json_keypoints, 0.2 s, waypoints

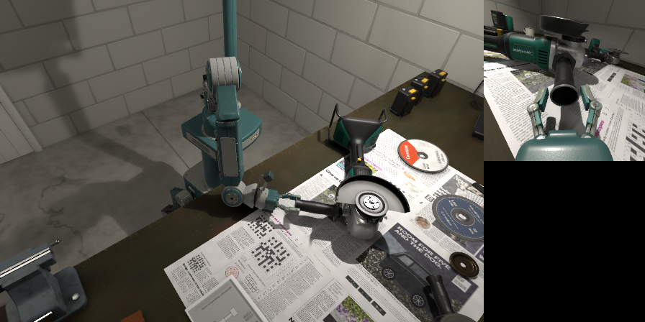R 558 -172 51, 85 52 0, 50 -83 23, 49. Base. Camera 803 -683 816, -47 50 -73, 72 69 1
{"arm": {"points": [455.1, -234.2, 51.0, 540.4, -143.5, 42.7, 575.0, -200.4, 58.8]}, "base": [0.0, 0.0, 0.000]}

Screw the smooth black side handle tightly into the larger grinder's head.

{"arm": {"points": [455.3, -234.5, 51.6, 550.0, -159.8, 19.6, 566.0, -185.1, 81.2]}, "base": [0.0, 0.4, 0.000]}
